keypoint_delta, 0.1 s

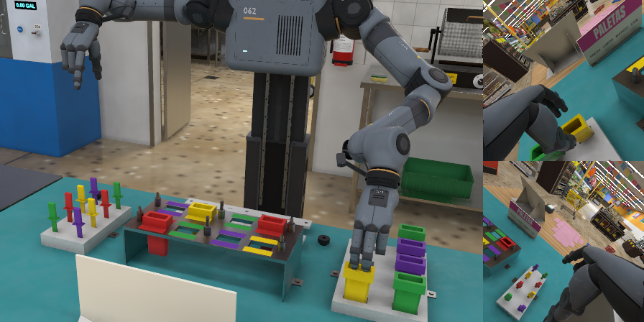R -369 252 1202, 0 100 0, -25 0 -97, 71, tips 17 -13 122, 29 105 124, 6 44 75, -13 40 67. L 253 498 837, 0 100 -1, 32 0 95, 45, tips 16 -16 124, 26 -77 124, 6 -77 125, -13 -40 67. Base. Camera 622, 1 35 94, 100 -4 0

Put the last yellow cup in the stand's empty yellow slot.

R500500500501500505499500496t500500500i500500500m500500500r500500500 L499505500500500497501501506t500500500i500500500m500500500r500500500 B500500500
